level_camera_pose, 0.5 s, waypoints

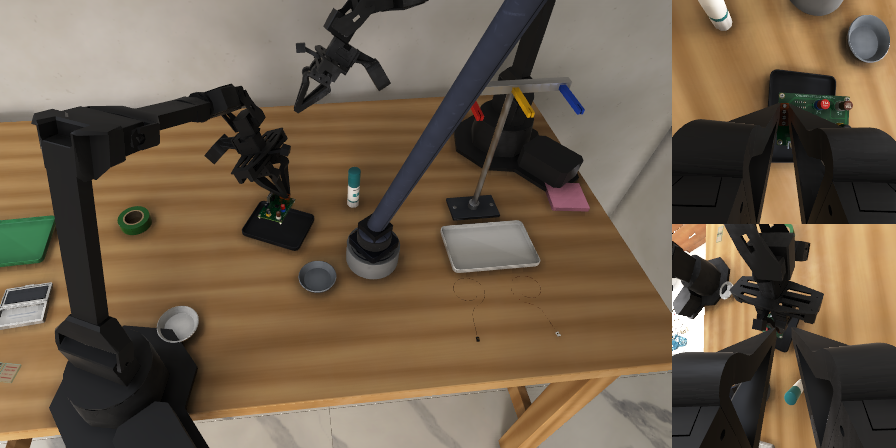R -62 505 717, -53 78 -34, -8 35 93, 14. L -100 657 645, 39 89 -24, -33 -11 -94, 6. Camera 726, 0 76 65, 100 -1 0
R485626429447578466492535593014 L475664411539589476467489406006

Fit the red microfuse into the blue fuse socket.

R485626430447578466491535593014 L475665412538590478467491406002
